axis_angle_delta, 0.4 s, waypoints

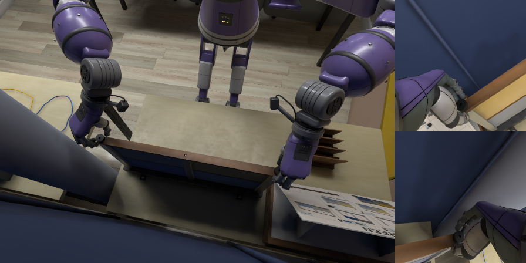R 607 -293 1067, 0 -1 -100, 75 -66 0, 26, tips 15 26 124, 24 67 125, 7 68 125, -10 42 58. L 609 228 1065, -1 0 -100, -100 1 1, 29, tips 15 -25 124, 24 -70 126, 6 -69 126, -10 -43 56. Base. Camera 799 63 1657, -40 -12 -91, -20 98 -4

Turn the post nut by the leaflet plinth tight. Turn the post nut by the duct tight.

right position: -0.1 -0.1 0.0; rotation: 0.02 0.00 1.00 44.2; gripper: 2.7; thumb: 0.0 0.0 0.0; index: -0.1 0.1 0.0; middle: 0.0 -0.1 0.0; ring: 0.0 -0.1 0.7
left position: 0.2 -0.1 0.1; rotation: 0.00 0.00 1.00 47.1; gripper: 2.8; thumb: 0.0 0.0 0.0; index: -0.1 0.1 0.0; middle: 0.0 0.0 0.0; ring: 0.0 0.2 0.9
base: 0.0 0.0 0.0
